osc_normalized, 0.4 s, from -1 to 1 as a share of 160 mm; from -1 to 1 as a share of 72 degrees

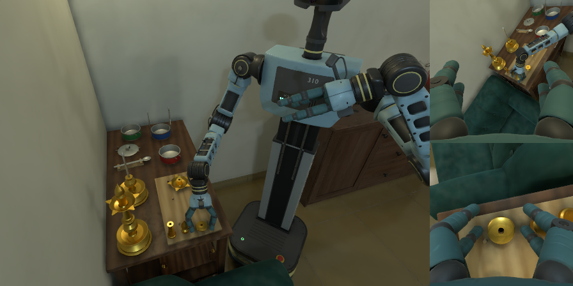R 515 -167 39, 40 32 -86, 62 -78 0, 58, tips 19 -37 131, 19 38 132, -19 38 131, -19 -37 132. L 425 49 571, 19 -83 -53, -91 5 -42, 112, tips 19 66 131, 19 -66 131, -19 -66 131, -19 66 131. Base. Camera 980 155 867, -69 -40 -60, -52 86 2

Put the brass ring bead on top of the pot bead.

[0.004, -0.002, -0.008, 0.000, 0.000, 0.000, -0.04, 0.000, 0.000, 0.000, 0.000, 0.000, 0.000, 0.000, 0.000, 0.000, 0.000, 0.000, 0.000, 0.000, 0.000, 0.000, 0.000, 0.000, 0.000, -1.00, 0.000, 0.000, 0.000, 0.000, 0.000, 0.000, 0.000, 0.000, 0.000, 0.000, 0.000, 0.000, 0.000, 0.000, 0.000]
